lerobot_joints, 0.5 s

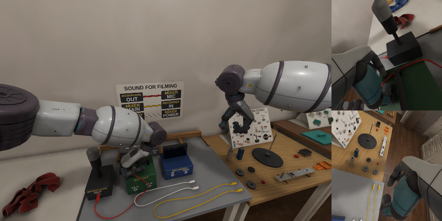R joints 137 67 -106 112 -91 111 -34, 611 -420 334, 6 25 -97, -25 -94 -26, 12, tips 24 35 134, 26 81 135, 9 54 93. L joints 123 11 -121 89 -81 99 -4, 680 28 113, 0 0 -100, 23 -97 0, 11, tips 24 -35 134, 26 -81 135, 9 -54 93. Torso joints 485. Base. Head -14 24. Camera 203 -22 663, 89 -21 -41, -23 -97 0
{"right_j1.pos": 136.6, "right_j2.pos": 67.1, "right_j3.pos": -105.9, "right_j4.pos": 111.7, "right_j5.pos": -91.4, "right_j6.pos": 111.4, "right_j7.pos": -34.4, "right_grip.pos": 10, "right_thumb_x.pos": 24.0, "right_thumb_y.pos": 35.1, "right_thumb_z.pos": 133.6, "right_index_x.pos": 25.8, "right_index_y.pos": 81.2, "right_index_z.pos": 135.4, "right_middle_x.pos": 8.5, "right_middle_y.pos": 54.3, "right_middle_z.pos": 92.8, "left_j1.pos": 122.6, "left_j2.pos": 10.9, "left_j3.pos": -121.1, "left_j4.pos": 88.6, "left_j5.pos": -80.9, "left_j6.pos": 98.7, "left_j7.pos": -4.2, "left_grip.pos": 10, "left_thumb_x.pos": 23.9, "left_thumb_y.pos": -35.5, "left_thumb_z.pos": 133.5, "left_index_x.pos": 25.9, "left_index_y.pos": -80.6, "left_index_z.pos": 135.2, "left_middle_x.pos": 8.8, "left_middle_y.pos": -54.0, "left_middle_z.pos": 92.9, "t1.pos": 484.8, "forward.pos": 0.0, "left.pos": 0.0, "turn_left.pos": 0.0, "pan.pos": -13.6, "tilt.pos": 24.3}

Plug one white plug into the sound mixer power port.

{"right_j1.pos": 136.6, "right_j2.pos": 67.1, "right_j3.pos": -105.9, "right_j4.pos": 111.7, "right_j5.pos": -91.4, "right_j6.pos": 111.4, "right_j7.pos": -34.4, "right_grip.pos": 11, "right_thumb_x.pos": 24.1, "right_thumb_y.pos": 35.0, "right_thumb_z.pos": 133.6, "right_index_x.pos": 25.7, "right_index_y.pos": 81.0, "right_index_z.pos": 135.5, "right_middle_x.pos": 8.5, "right_middle_y.pos": 54.3, "right_middle_z.pos": 93.0, "left_j1.pos": 122.6, "left_j2.pos": 10.9, "left_j3.pos": -121.1, "left_j4.pos": 88.6, "left_j5.pos": -80.9, "left_j6.pos": 98.7, "left_j7.pos": -4.2, "left_grip.pos": 3, "left_thumb_x.pos": 23.9, "left_thumb_y.pos": -40.2, "left_thumb_z.pos": 133.6, "left_index_x.pos": 26.4, "left_index_y.pos": -71.3, "left_index_z.pos": 135.4, "left_middle_x.pos": 8.8, "left_middle_y.pos": -54.0, "left_middle_z.pos": 93.0, "t1.pos": 484.8, "forward.pos": 0.0, "left.pos": 0.0, "turn_left.pos": 0.0, "pan.pos": -13.5, "tilt.pos": 24.3}
